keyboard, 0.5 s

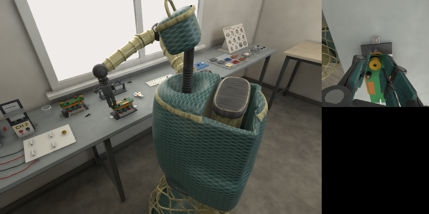R -344 674 1020, 12 99 3, -29 1 96, 29. Base. Camera 1637, -2 58 82, 100 3 0

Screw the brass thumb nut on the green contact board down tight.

> w1 k7 q56 l1
